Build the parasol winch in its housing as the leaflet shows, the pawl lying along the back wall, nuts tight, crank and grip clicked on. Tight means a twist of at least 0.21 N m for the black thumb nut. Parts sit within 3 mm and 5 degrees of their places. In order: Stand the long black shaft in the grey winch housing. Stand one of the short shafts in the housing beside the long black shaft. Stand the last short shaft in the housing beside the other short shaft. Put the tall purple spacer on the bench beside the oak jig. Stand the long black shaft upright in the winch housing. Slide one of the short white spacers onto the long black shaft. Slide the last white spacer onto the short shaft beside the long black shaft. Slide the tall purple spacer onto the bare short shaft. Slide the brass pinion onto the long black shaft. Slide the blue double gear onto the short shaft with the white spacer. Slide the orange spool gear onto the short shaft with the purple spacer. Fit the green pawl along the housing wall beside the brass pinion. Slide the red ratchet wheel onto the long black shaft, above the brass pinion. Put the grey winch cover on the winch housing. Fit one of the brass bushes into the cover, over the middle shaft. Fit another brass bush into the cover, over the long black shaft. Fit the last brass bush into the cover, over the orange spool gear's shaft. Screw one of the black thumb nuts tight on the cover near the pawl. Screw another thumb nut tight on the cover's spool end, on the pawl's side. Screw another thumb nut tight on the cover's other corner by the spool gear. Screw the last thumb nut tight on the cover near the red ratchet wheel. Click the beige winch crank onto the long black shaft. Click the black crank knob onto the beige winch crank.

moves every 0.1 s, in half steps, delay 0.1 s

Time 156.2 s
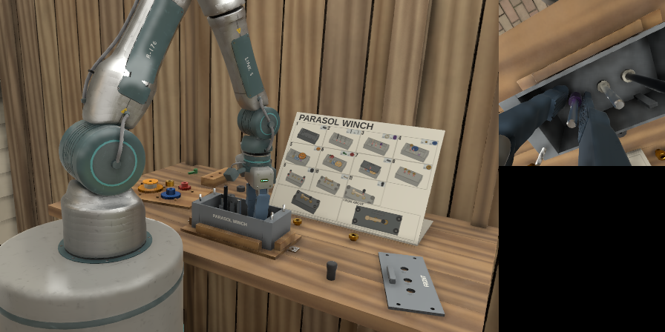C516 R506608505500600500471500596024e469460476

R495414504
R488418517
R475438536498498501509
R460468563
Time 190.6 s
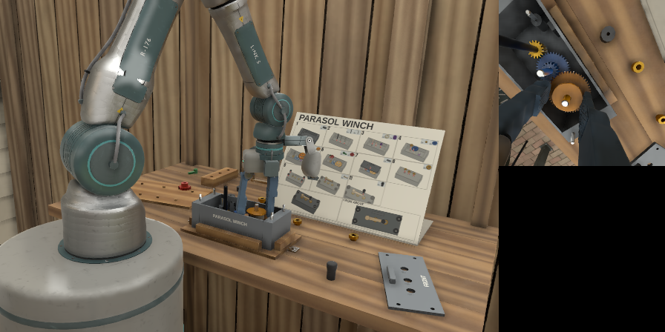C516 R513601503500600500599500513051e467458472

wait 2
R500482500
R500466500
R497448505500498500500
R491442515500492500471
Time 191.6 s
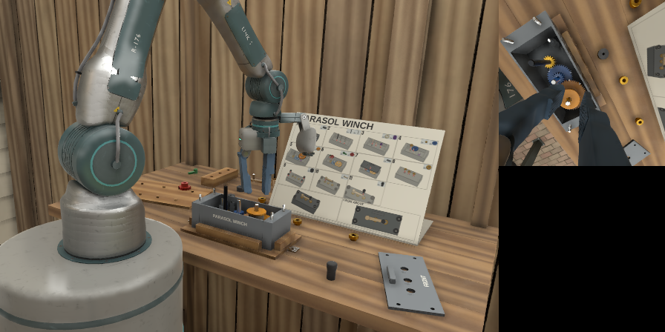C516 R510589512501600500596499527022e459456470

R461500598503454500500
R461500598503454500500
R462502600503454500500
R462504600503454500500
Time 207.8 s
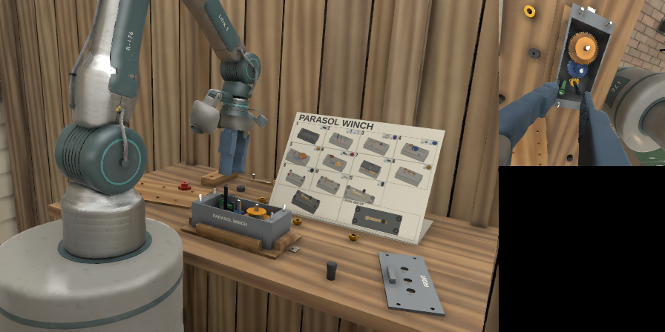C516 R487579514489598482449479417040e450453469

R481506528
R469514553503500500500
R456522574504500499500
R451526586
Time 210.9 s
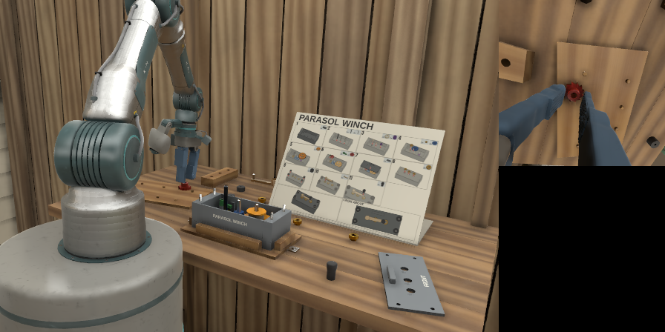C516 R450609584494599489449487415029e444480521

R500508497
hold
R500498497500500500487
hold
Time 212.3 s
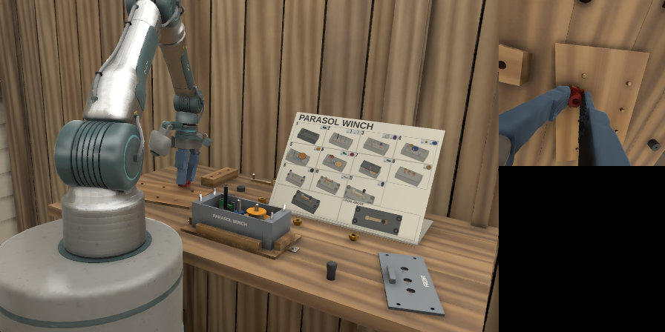C516 R450608582494599489449487415021e444480520

R534446421
R540458409
R543466404
R543466404
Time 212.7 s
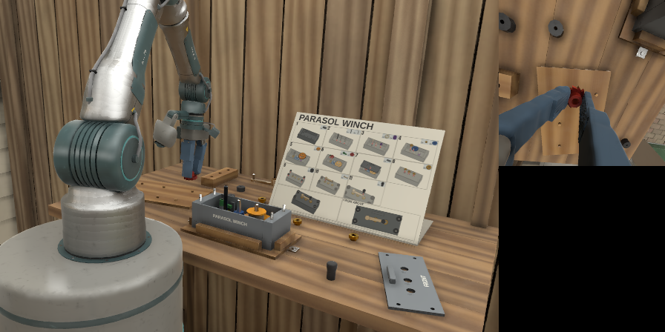C516 R458598566493599490449488415021e446469507

R542466402
R542466402
R543466401
R545466402
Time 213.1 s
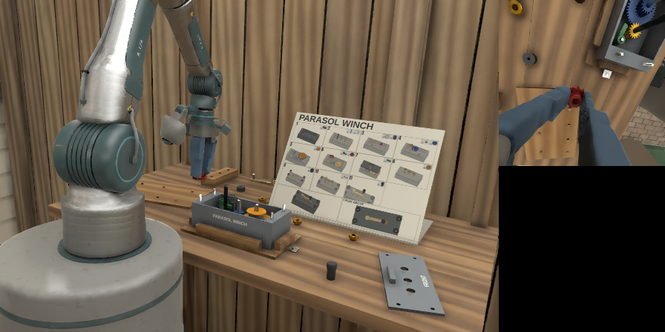C516 R467591545493599490449488415021e448460490

R545466402
R542466405
R538470413
R532474425
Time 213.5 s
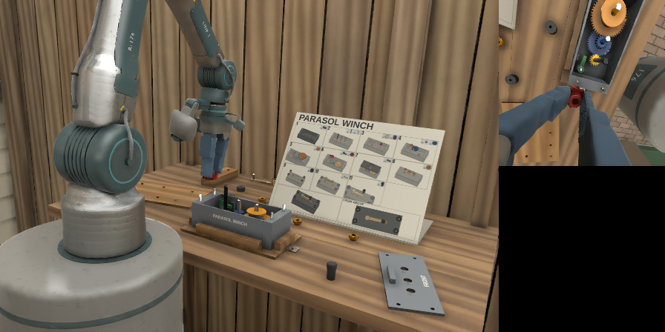C516 R476584525493599490449488415021e447454474

R524480447
R515488467
R506494485
hold
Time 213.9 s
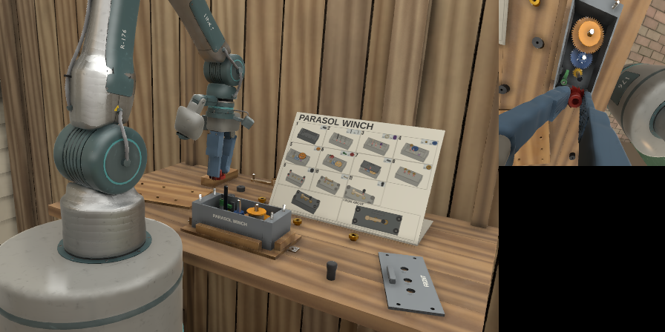C516 R481581515493599490449487415021e445452465

hold
hold
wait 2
R511500491
R520502484
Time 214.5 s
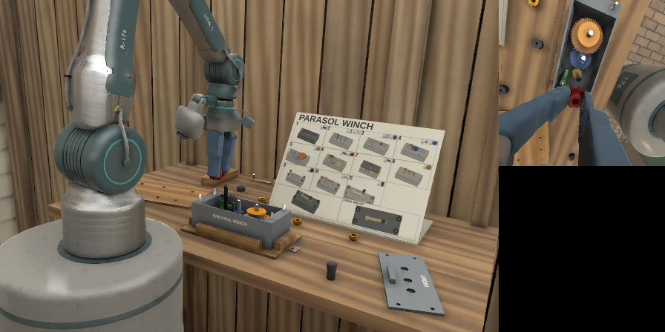C516 R481581515493599489449487415021e445452465

R526506479
R525510480
R516514487
R503518495
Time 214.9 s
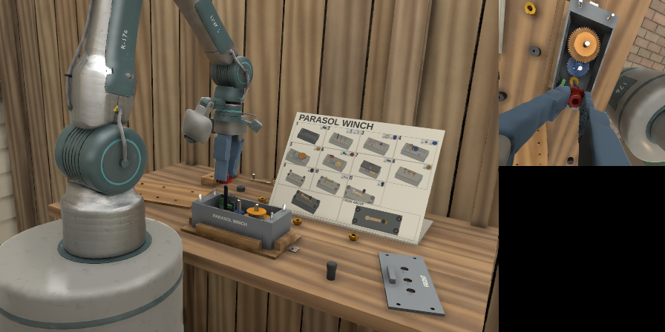C516 R486583512493599489449487415021e447452465

R499518498
R498514501
R500506500502500499500
R499500498
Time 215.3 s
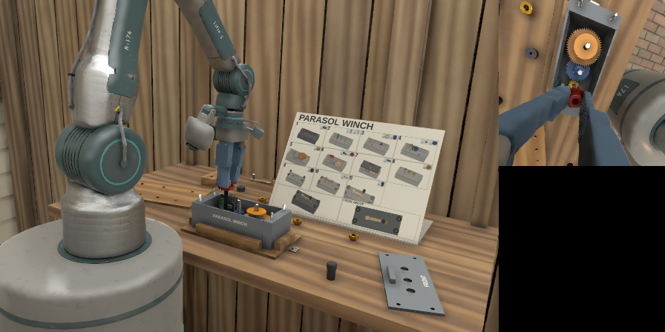C516 R486587511493599489449487415021e449453468

hold
hold
R500508500
R500520500502500499500
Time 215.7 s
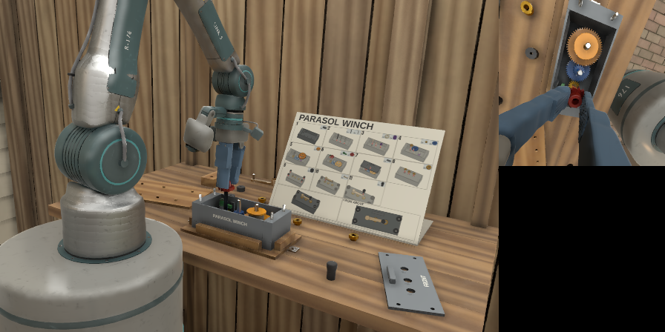C516 R486587511494599490449488415021e449453468

R500532500505500496500
R499542498506500495500
R500552500507500497500
R500548500
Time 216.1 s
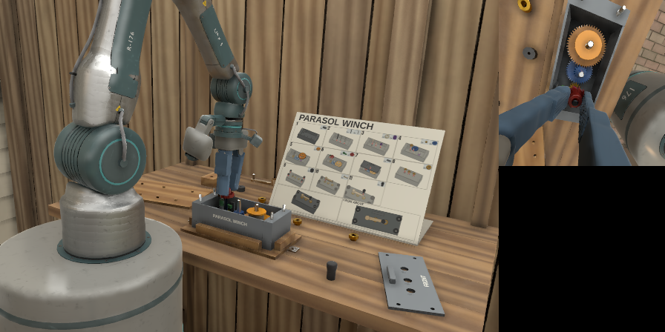C516 R486593511495600492448490415021e452454471

R497534497
R499520498502500499510
R499506498502500499505
R499500498
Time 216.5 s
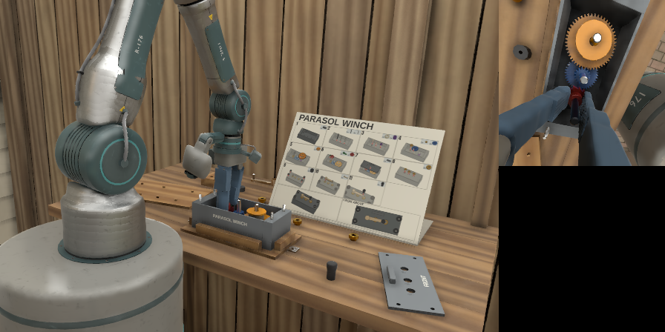C516 R486601511496600494448493415021e456456476

hold
hold
hold
R499492498503500497500
R497480497508500494500
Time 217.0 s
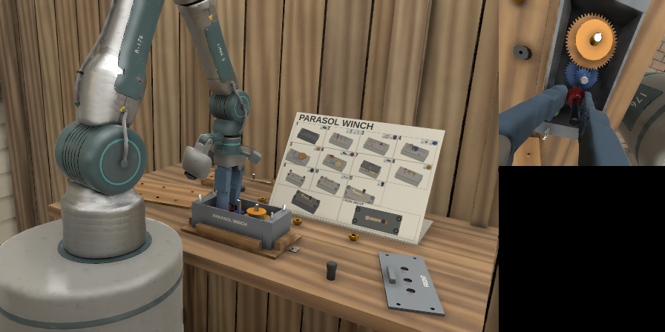C516 R486601512496600494448493415026e456456476

R497458497
R499438498
R500428500
R502430499500500500540
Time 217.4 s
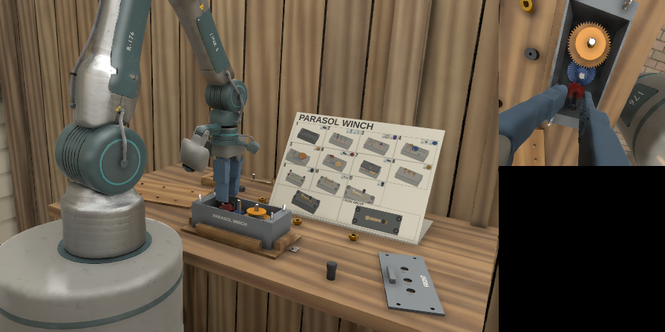C516 R486593511499600498448498414026e450453468

R506448498500500500540
R510470500500500500540
R508486501500500500525
hold
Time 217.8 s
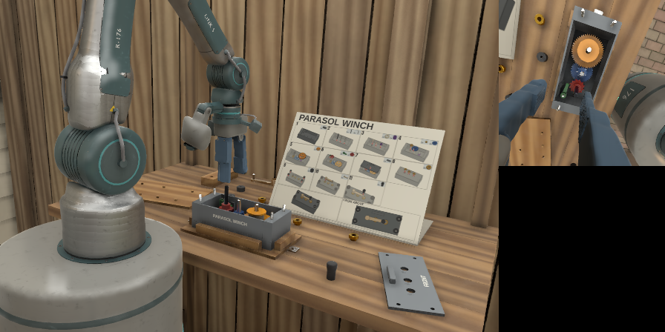C516 R488582511499600498448498414067e444451461

hold
hold
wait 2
R511502488500498500500
R526506479500496500500
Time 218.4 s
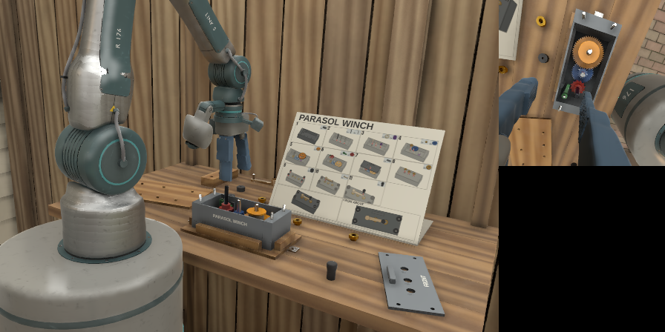C516 R488582512499600498448498415070e444451461

R551512461500494500500
R570516449500494500500
R580518440498492501500
R584520438497492500500
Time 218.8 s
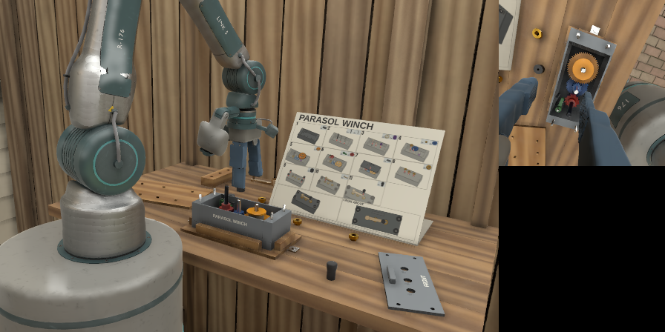C516 R498585504499600499452498413070e449452462

R585520437497492497500
R585520437497492497500
R585520437499492498500
R585520437497492500500
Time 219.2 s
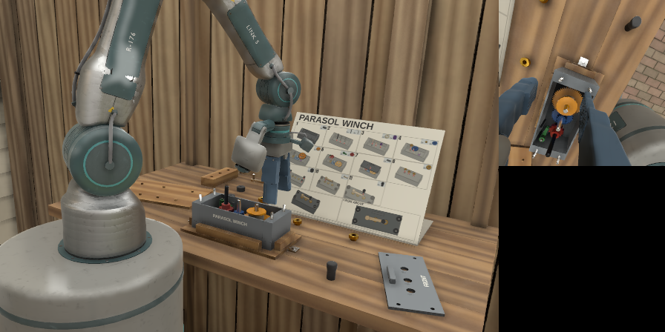C516 R517589491498600498457497410070e461455463

R585520437496490498500
R584520438497490497500
R584520438497492497500
R584520438497492497500
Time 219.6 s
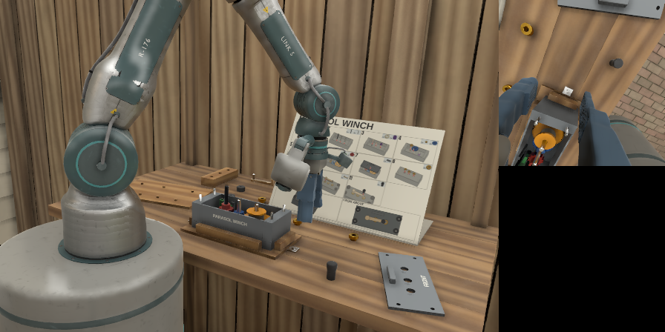C516 R535594478497600497464497407070e475460461

R584520438497492497500
R584518438496492498500
R584518438496490498500
R583518441497490497500
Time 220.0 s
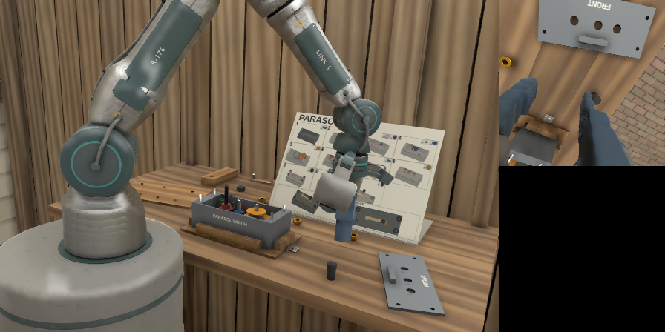C516 R554599465498600496469496405070e489467457

R574516445499492498500
R562514455499494498500
R543510468
R526504482497498497500
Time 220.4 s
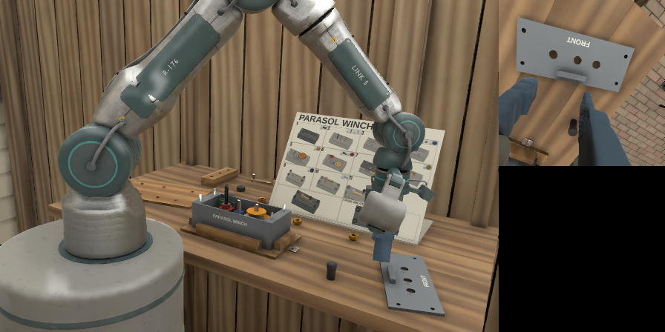C516 R570603453498600496475495403070e500475452

R509498492
R502498499
hold
R497498500500500500500
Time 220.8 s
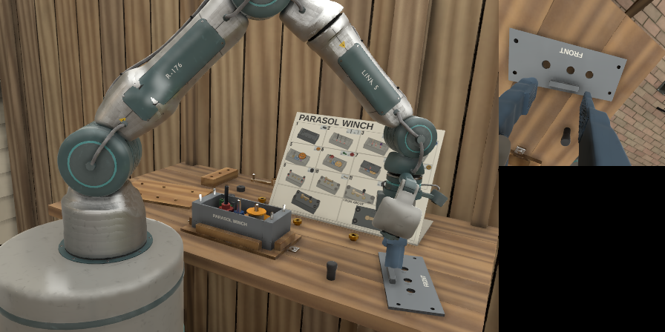C516 R574604451499600495476495403070e502477451

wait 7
R496496501
hold
hold
hold
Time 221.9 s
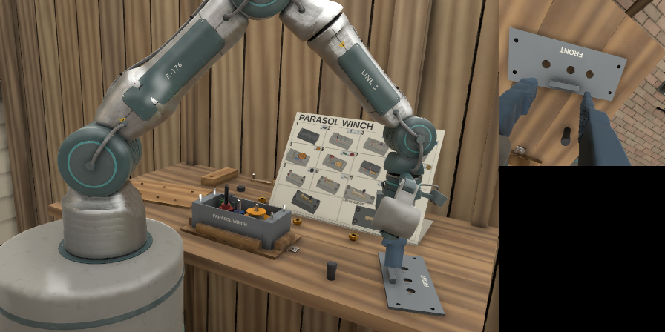C516 R573604451499600495476495403070e502477451

R501508502500496500500
R504522502500494500500
R505536503500492500500
R504542502
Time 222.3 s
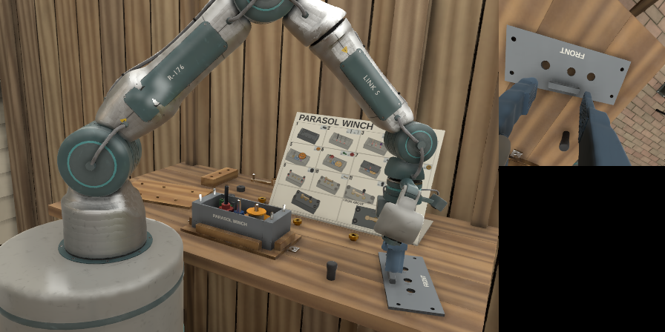C516 R574608451498600495479495402070e504478452

R500536500500496500500
R498522501
R497508500500500497500
R497500500
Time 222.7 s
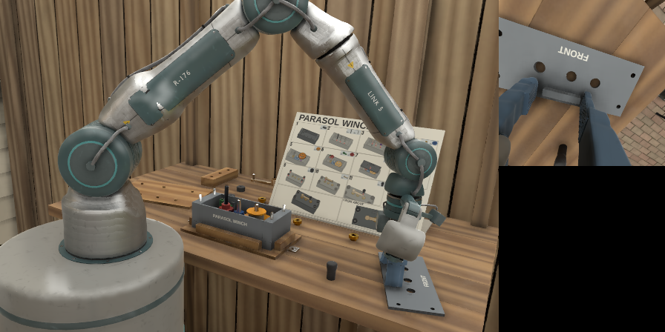C516 R575615452498600495482495402070e508483452

hold
R497498500500500500475
hold
hold
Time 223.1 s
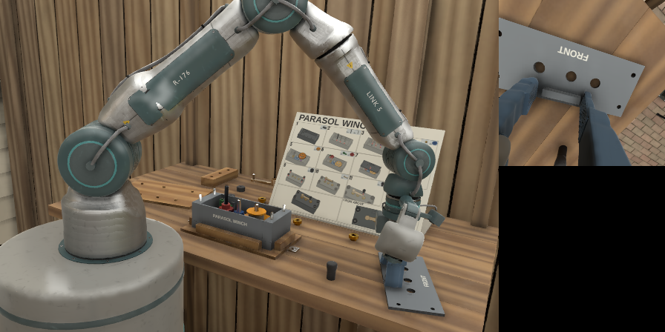C516 R575615451499600495481495402064e508483452

hold
hold
hold
R496484501
R493472503500504500500
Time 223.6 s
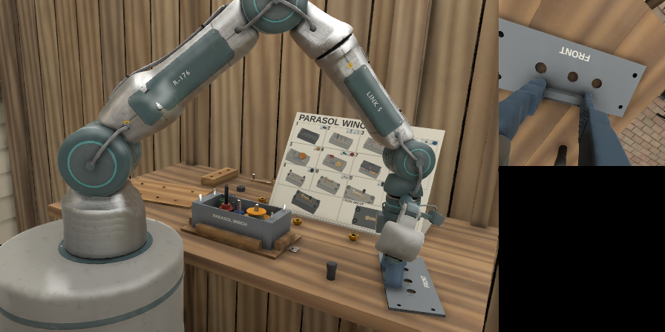C516 R575615451499600495481495402059e508483452

R478462518500516500500
R458460534500530500500
R444456548500542500500
R436454554502548499500
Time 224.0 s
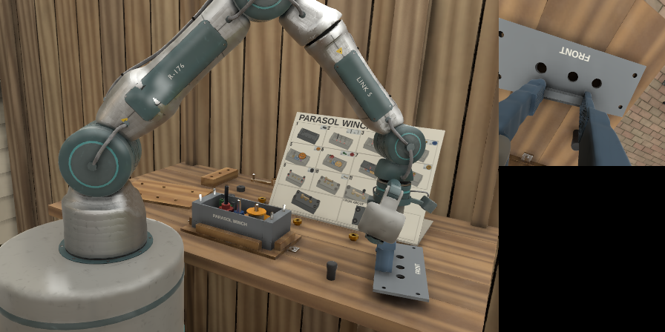C516 R569608456498600495466494406059e503477454

R433452557503550500500
R433452557501550502500
R433456557501550502500
R434460558501550502500
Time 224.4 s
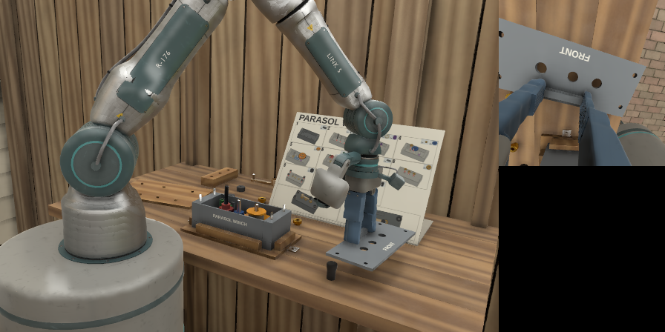C516 R555598468497600495433494426059e491468459

R437462559503552500500
R438466560503552500500
R438470560501550502500
R439472562501550502500
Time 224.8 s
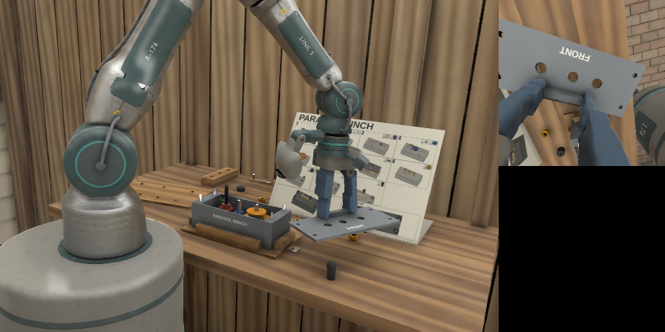C516 R542591481496600497410495457059e479462462

R442476562503550500500
R442478562503552500500
R445480562501552502500
R446482564501550502500
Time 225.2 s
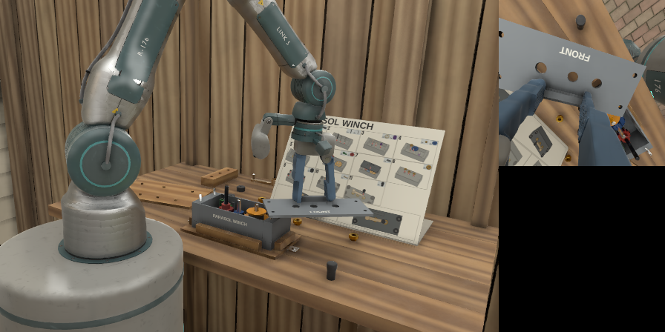C516 R529587494495600499400495494059e470458465

R446484564503550500500
R445484562503550500500
R448484560501548502500
R454484555501544502500
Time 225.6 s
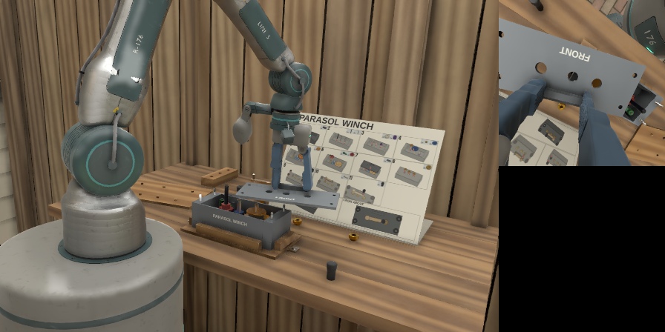C516 R518584508495600501405495532059e462456467

R466488540503532500500
R477492526502520499500
R489494512
R497496503500502500500
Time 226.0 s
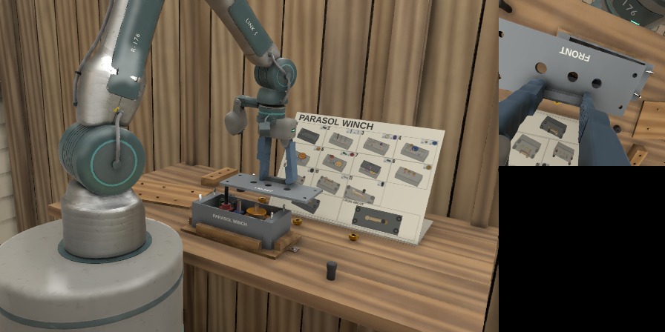C516 R512582515496600502414495551059e458455469

hold
hold
hold
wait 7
R486498501
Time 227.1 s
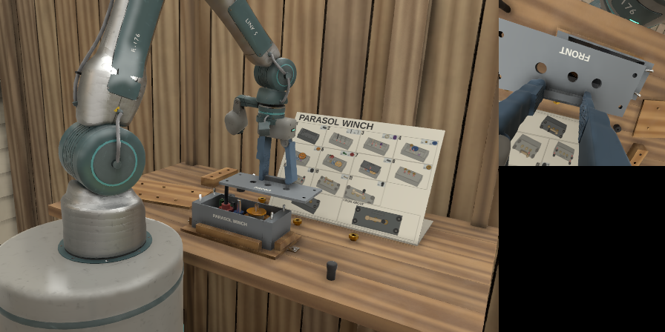C516 R512582515496600503414495551059e458455469

R471498505
R453498509500502500500
R442498511
R439500510
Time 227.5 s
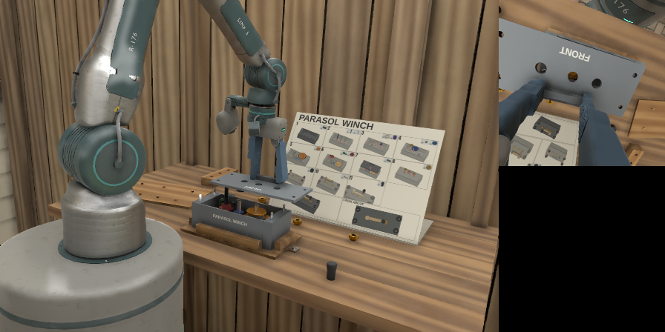C516 R505582517496600503415495552059e455454468

R448500511498500501500
R465508508
R484518503
R494528499
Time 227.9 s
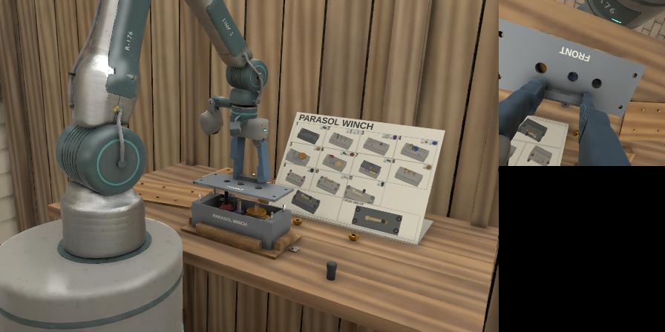C516 R495584519496600502415495552059e451453468

R499530498
R497526497
R497520497
R497514497
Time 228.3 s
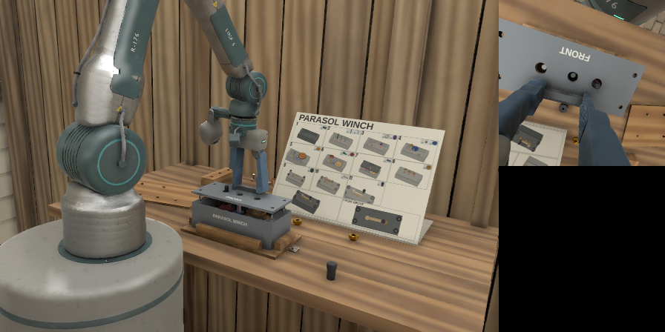C516 R495591519495600502415495552059e455455471

R499508498
R499502498
hold
hold
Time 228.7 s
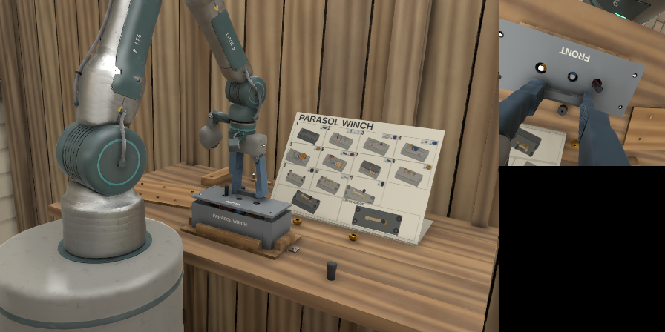C516 R495593519495600502415495552059e456455473

R500504500
R498510501
R497512500
R494510499
R493504501
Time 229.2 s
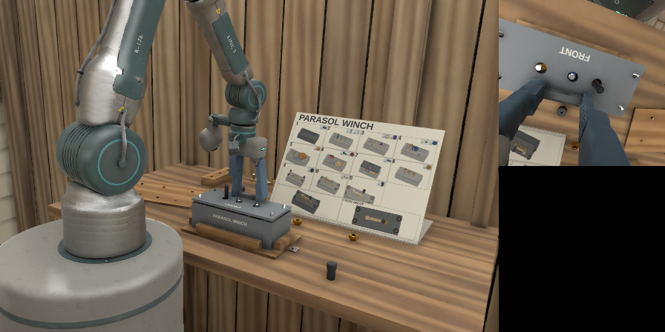C516 R495595519495600502415495552059e457456474

R491500502500500500511
hold
R491500502
hold
